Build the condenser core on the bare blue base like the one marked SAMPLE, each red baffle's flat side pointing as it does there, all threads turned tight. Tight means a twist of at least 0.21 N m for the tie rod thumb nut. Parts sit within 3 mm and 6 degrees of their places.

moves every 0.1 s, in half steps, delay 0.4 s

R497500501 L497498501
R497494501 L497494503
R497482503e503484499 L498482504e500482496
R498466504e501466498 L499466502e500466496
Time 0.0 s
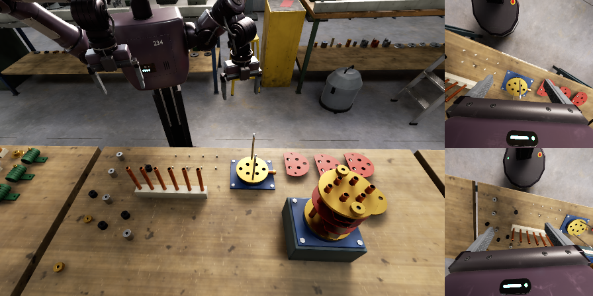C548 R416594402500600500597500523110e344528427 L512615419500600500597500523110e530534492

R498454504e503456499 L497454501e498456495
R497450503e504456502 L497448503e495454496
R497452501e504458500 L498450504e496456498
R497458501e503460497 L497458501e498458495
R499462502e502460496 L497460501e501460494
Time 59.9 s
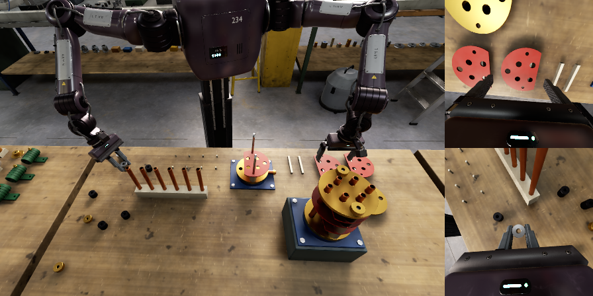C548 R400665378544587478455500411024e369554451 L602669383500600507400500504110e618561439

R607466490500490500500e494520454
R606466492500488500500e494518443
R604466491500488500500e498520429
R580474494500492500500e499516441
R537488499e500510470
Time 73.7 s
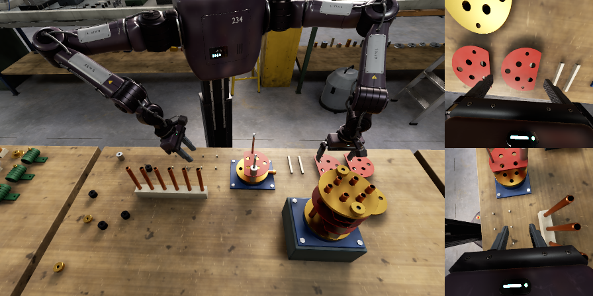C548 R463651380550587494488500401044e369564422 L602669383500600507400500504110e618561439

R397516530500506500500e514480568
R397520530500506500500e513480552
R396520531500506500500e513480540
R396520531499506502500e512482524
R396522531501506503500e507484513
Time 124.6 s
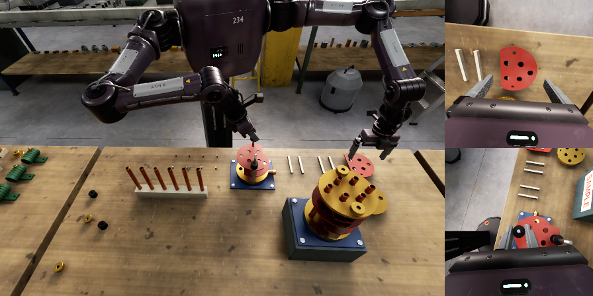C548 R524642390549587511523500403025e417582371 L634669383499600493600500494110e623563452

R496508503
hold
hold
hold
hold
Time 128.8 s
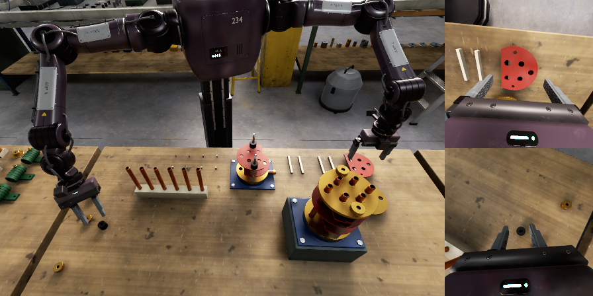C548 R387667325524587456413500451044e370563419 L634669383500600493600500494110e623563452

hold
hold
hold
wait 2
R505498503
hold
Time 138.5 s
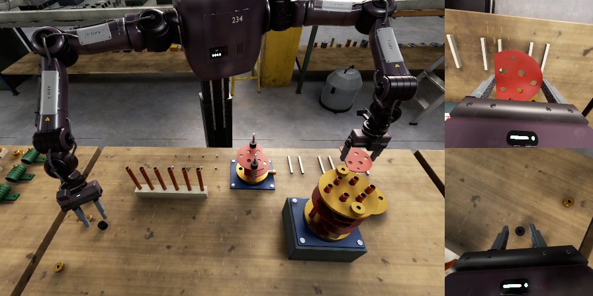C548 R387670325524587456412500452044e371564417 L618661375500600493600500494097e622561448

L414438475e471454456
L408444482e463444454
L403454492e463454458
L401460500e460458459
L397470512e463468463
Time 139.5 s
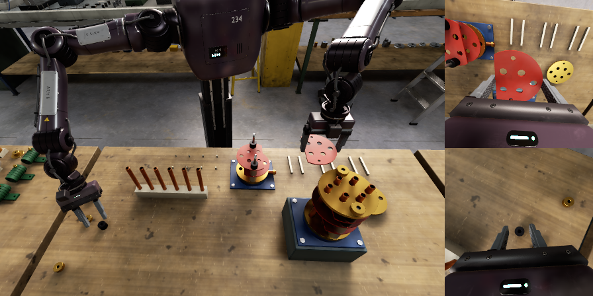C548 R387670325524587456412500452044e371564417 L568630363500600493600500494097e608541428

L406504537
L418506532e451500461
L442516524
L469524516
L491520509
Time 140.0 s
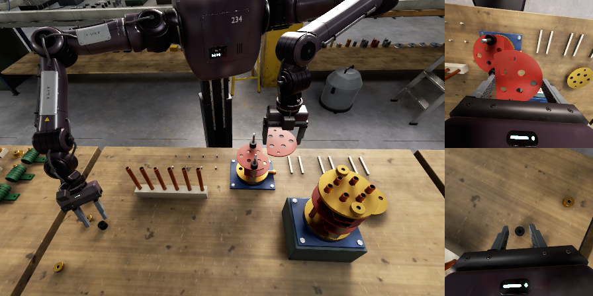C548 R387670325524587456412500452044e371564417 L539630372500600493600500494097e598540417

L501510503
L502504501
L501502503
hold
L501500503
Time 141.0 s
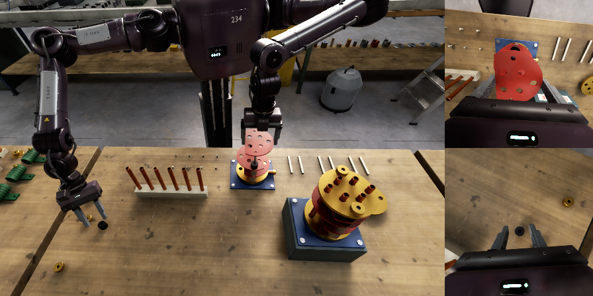C548 R387670325524587456412500452044e371564417 L526635377500600493600500494097e590542410

L503498504
hold
L503498504
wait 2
L503502504
L503508504
L500512504498500499500
L501512503
L501512503
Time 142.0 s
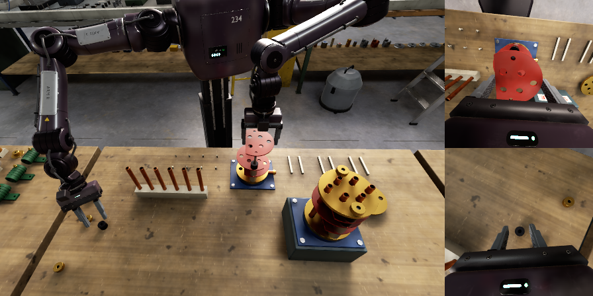C548 R387670325524587456412500452044e371564417 L526635377500600493600500494097e590542411

L503510504
L503504504
hold
hold
L501504503
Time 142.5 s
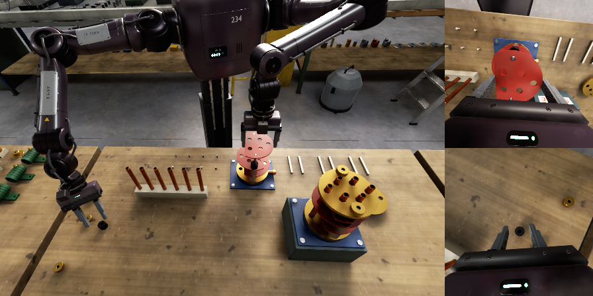C548 R387670325524587456412500452044e371564417 L526639377500600492600499494097e589544410

L501512503
L501524503
L501532503
L503528504
L503520504e496506495
L501514503
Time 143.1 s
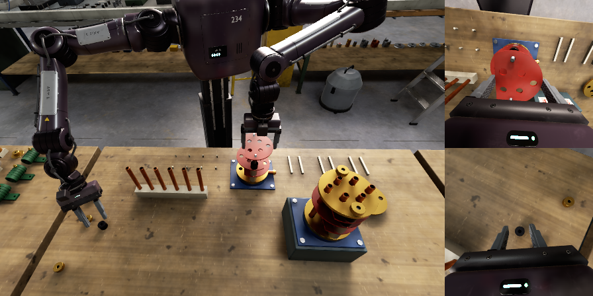C548 R387670325524587456412500452044e371564417 L526641377500600492600499494097e589545409

L501512503500500500513
hold
hold
hold
hold
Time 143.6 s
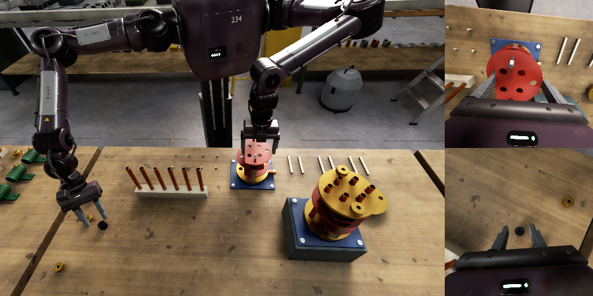C548 R387670325524587456412500452044e371564417 L526648377500600492600500494097e588549408

hold
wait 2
L503488504
L503474504
L501452503
L501436503500502500472
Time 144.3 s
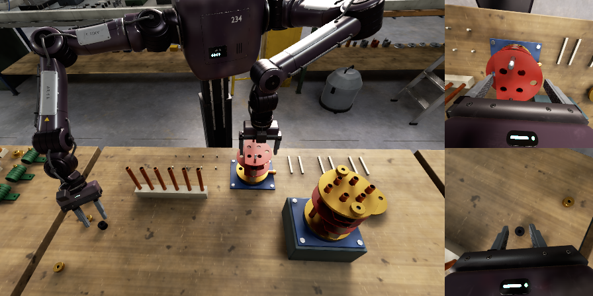C548 R387670325524587456412500452044e371564417 L526649377500600493600500494110e588549408

L511426501503512499500e505458516
L523430499507524499500e507454522
L542452493512538499500e507450526
L563476488513546498500e506458523
L576490483513552496500e505472516
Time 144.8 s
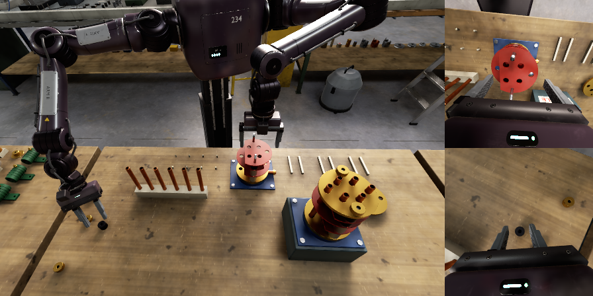C548 R387670325524587456412500452044e371564417 L526637377500600493600500492110e590544410

L583498483513554493500e500482509
L584500481512554490500e493484505
L584498481512554490500e487484500
L584496481510554489500e483482498
L586498482508556488500
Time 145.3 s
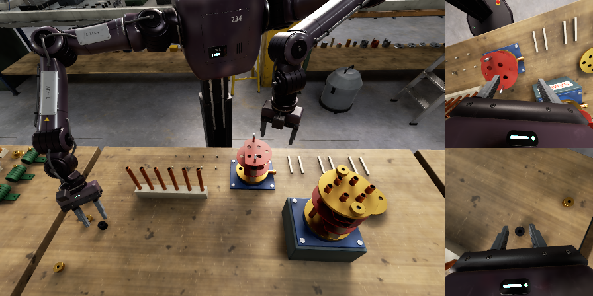C548 R387670325524587456412500452044e371564417 L541628373502600504588500453082e593533416

L587498480509556487500
L586498477507554486500
L586498477505554487500
L586498477503556486500
L586498477501556485500e504498505
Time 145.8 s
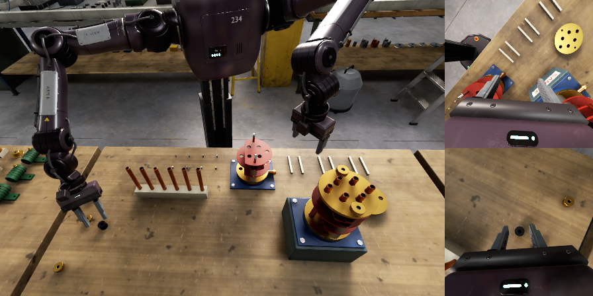C548 R387670325524587456412500452044e371564417 L564628367515598510554500416082e591528418

L584496476499554484500e516506508
L584498476499554484500e534520513
L584498474498554486500e548530520
L584500474497554485500e557538530
L579502473494554486500e561544539
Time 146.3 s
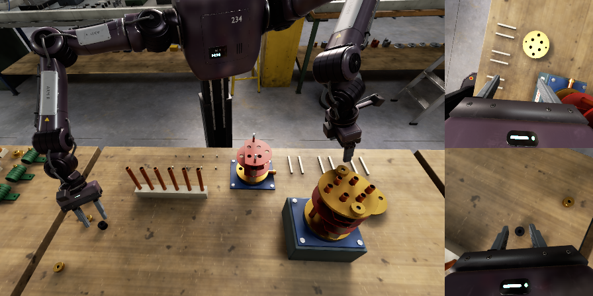C548 R387670325524587456412500452044e371564417 L588628360531595501504500400082e590526419

L571508476493556487500e562550546
L561516478491556486500e561556552
L551528479490554488500e558564557
L543536482490554488500e552568561
L535546484488556489500e545570562
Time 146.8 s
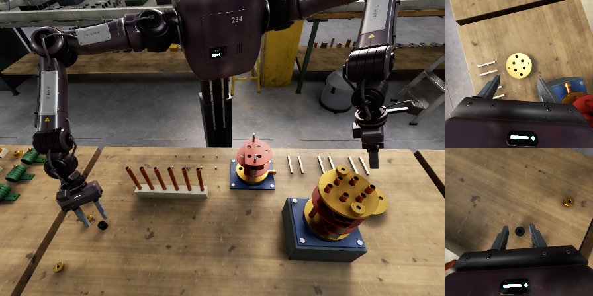C548 R387670325524587456412500452044e371564417 L610628352539590480455500411082e604534428

L524556488486556493500e535562559
L512566490485556494500e525558551
L502574492485556494500e516554538
Re500502496 L498578495484556496500e509552525
L496578495485556499500e502546510
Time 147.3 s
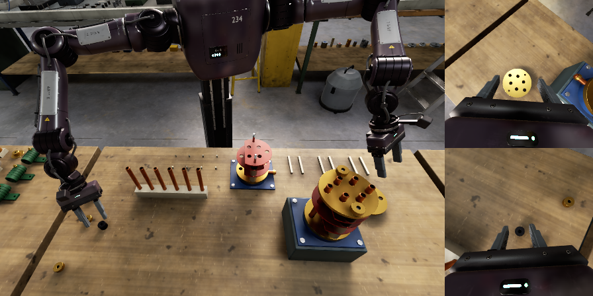C548 R387670325524587456412500452044e371564417 L623638346531582453416500445082e620551444

L493574496487550500500e497542489
L493566496488540501500e494546486
L494548499490526502500e494538486
L495530502
L496512503
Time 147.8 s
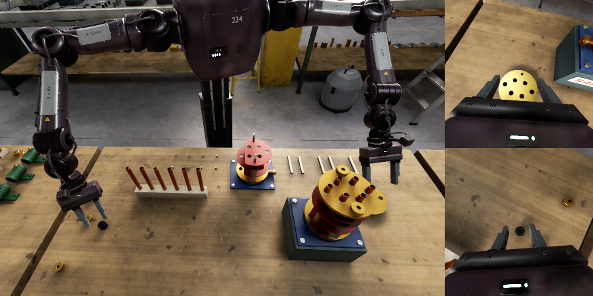C548 R387670325524587456412500452044e371564417 L624659344505574433400501493082e624564454

hold
L499502502
hold
hold
hold
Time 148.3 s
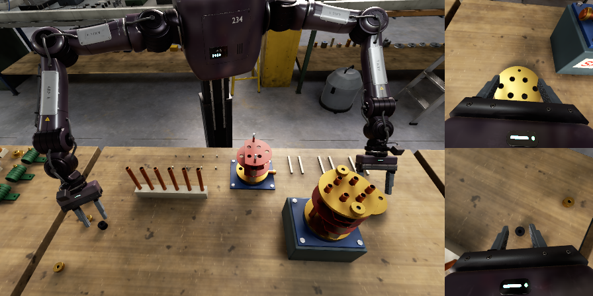C548 R387670325524587456412500452044e371564417 L623668343494570429400500508082e623572452

hold
R501504503
R501514503
R501526503
R500534504
R500534504
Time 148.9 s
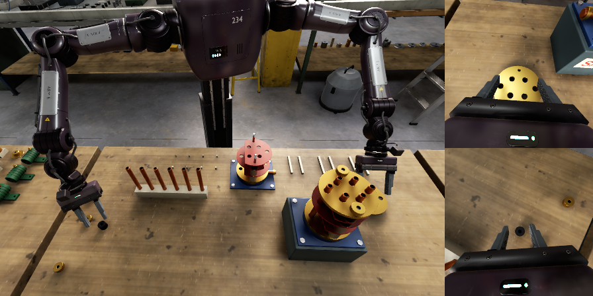C548 R387670325524587456412500452044e371564417 L623669343494570429400500508082e623572452

R499526502
R499520502
R501514503
R501506503
hold
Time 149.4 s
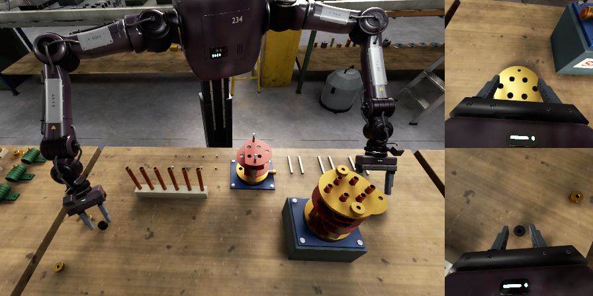C548 R387678325524587456412500452044e372567414 L623669343494571429400500508082e623572452

R501498503
R501498503500500500460
R501498503500500500460
R501498503499500502460
hold
R499498502500500500500
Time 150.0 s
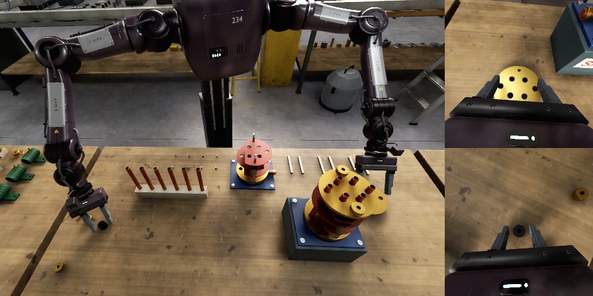C548 R387681325524587456412500452044e373569412 L623669343494570429400500508082e623572452

R499498502500500500465
hold
hold
hold
hold
R501486503
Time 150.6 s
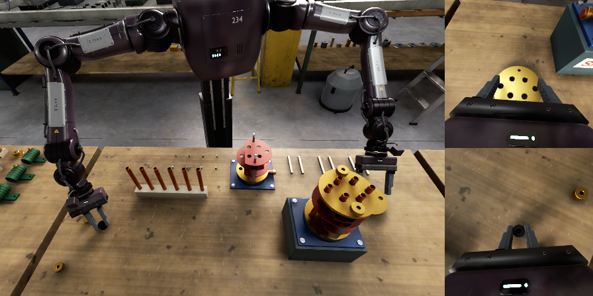C548 R386681325524587456412500452024e373568412 L623669343494570429400500508082e623572452

R504472502
R517454502500498500500
R536440501500494500500
R563436501500490500500
R586436500500486500500
R596438498501484498500
R596438498501484498500
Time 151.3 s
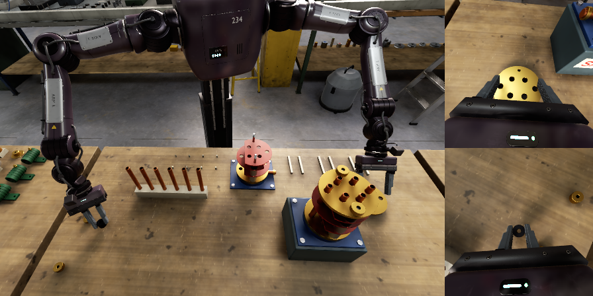C548 R388675325524587456412499452024e372566415 L623669343494571429400500508082e623572452

R597438501500484500500
R598436499500484500500
R598436499500484500500
R595438500500484500500
R596440502501484498500
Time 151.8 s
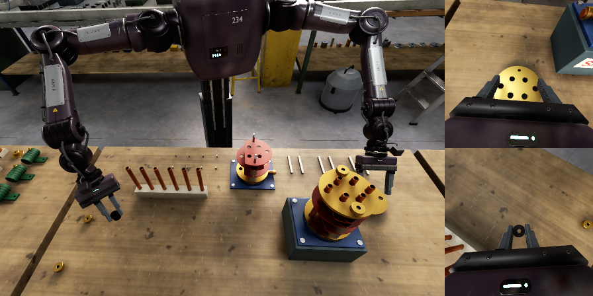C548 R410658324529587460419500441024e371563417 L623669343494570429400500508082e623572452

R597442503501484498500
R599446509500482500500e522508448
R602450517500482500500
R603456527500484500500
R603468536500482500500
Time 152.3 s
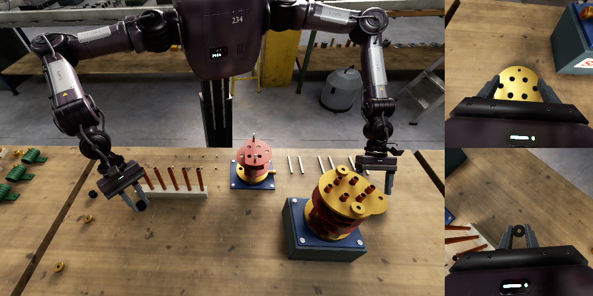C548 R436641324535587465429500430024e373565411 L623669343494570429400500508082e623572452

R602474542498482499500
R601482548501484498500
R598490555501484498500
R597496561500482500500e544506451
R593500564500484500500
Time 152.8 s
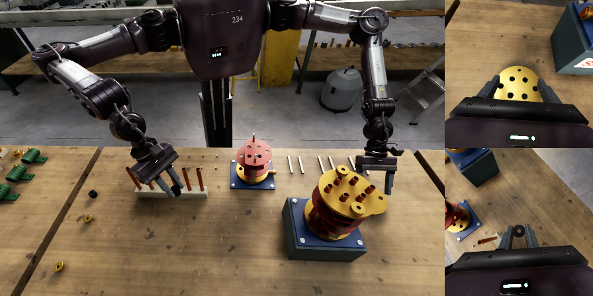C548 R465629329540587471442500419024e380568397 L623669343494571429400500508082e623572452

R593500564500484500500
R594502567500484500500
R592502566500484500500
R588502561500486500500
R581504558500486500500
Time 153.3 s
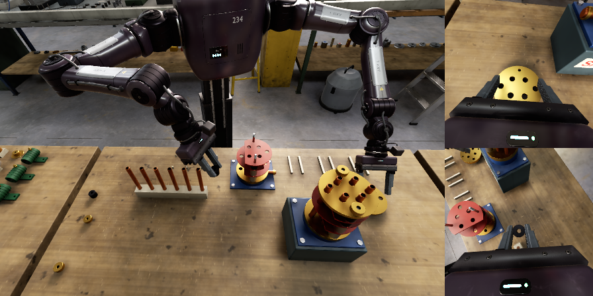C548 R492627344544587478455500411024e392570384 L623669343494570429400500508082e623572452

R559510547501488498500
R538514531499494497500
R517512515
R502510505500498500500
R496506500
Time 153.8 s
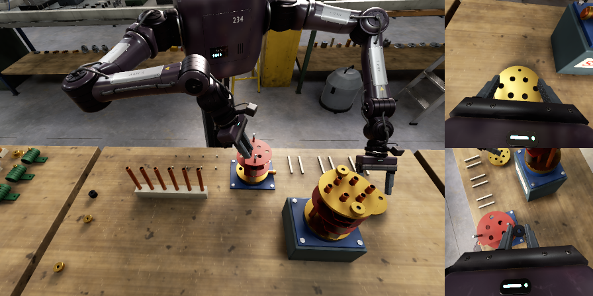C548 R517628360547587484469500405024e411574372 L624669343494570429400500508082e623572452

R497504501
hold
hold
hold
hold
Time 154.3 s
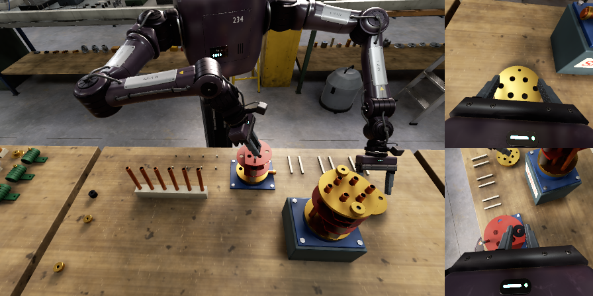C548 R523631364548587486472500404024e416576370 L623669343494570429400500508082e623572452

hold
R496500500
R493500501
hold
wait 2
R497504501
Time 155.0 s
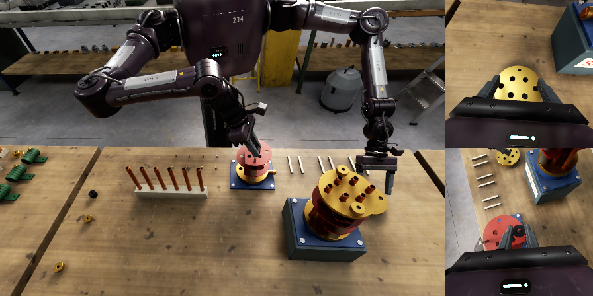C548 R523632364548587486472500404024e416576370 L624669343494570429400500508082e623572452

R497508501
R497512501
R496512503
R496510503
R496508503
hold
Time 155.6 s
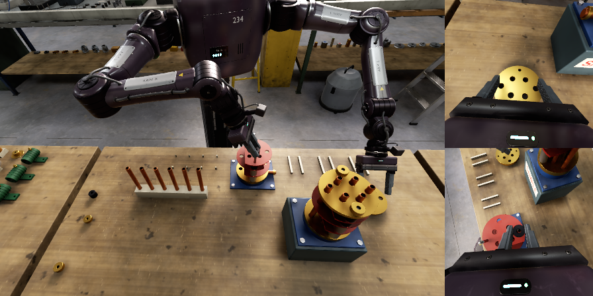C548 R522633364548587486472500404024e415577370 L624669343494570429400500508082e623572452

R497502501
hold
hold
R496508503
R496520503
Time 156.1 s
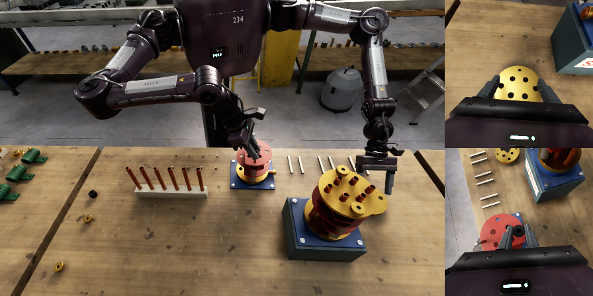C548 R522636364548587486472500404024e415578371 L624669343494570429400500508082e623572452

R496528503
R496528503
R497524501
R497518501500500500513
R496508503
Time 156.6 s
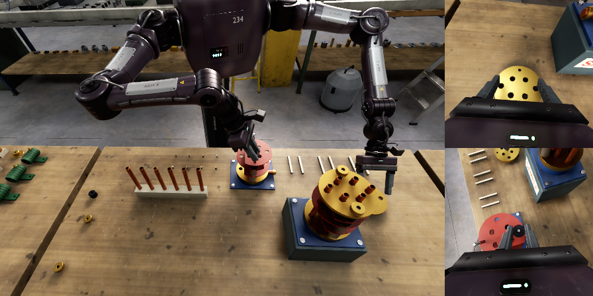C548 R522638364548587486472500404024e415579371 L624669343494570429400500508082e623572452

hold
hold
hold
hold
hold
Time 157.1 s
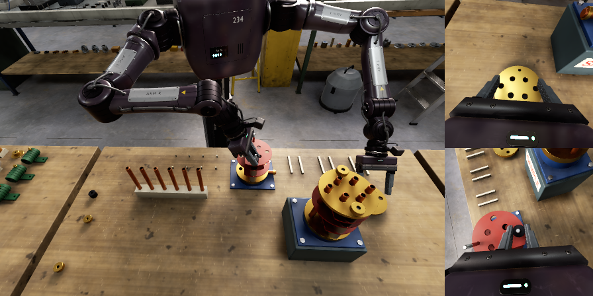C548 R522644364548587486472500404024e415582372 L623669343494570429400500508082e623572452

hold
hold
hold
R499498502
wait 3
R491492504
R481482506
R461468509e469476508
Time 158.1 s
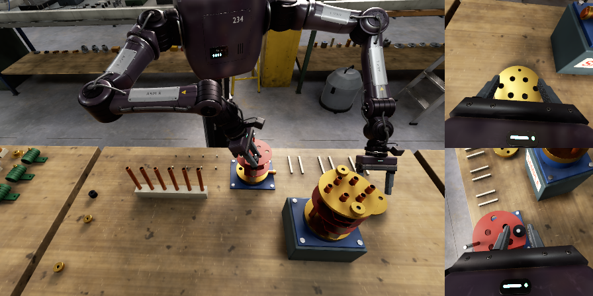C548 R522644364548587486472500404037e415582372 L624669343494570429400500508082e623572452

R441460510500502500507
R419462505
R403466499500500500500
R395470495
R393472494
R395476495
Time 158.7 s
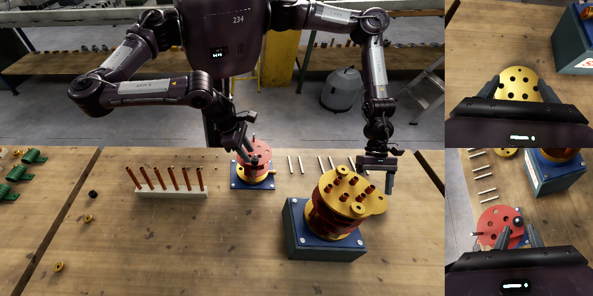C548 R515638366548587486472500404037e407578374 L624669343494570429400500508082e623572452

R395480495
R393484494
R390488495
R390492495
R390496495
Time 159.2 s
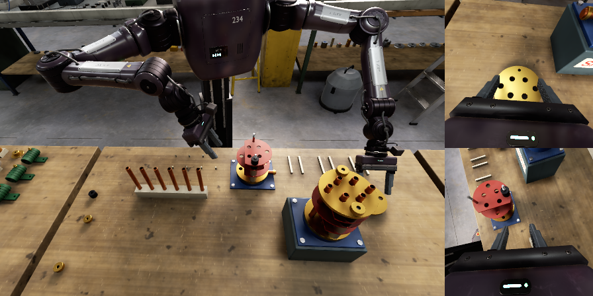C548 R487630365548587486472500404044e383569394 L623669343494570429400500508082e623572452

R391498493
R392500496e490482571
R392500496e495488561
R393500494e497486550
R392504496e501486537
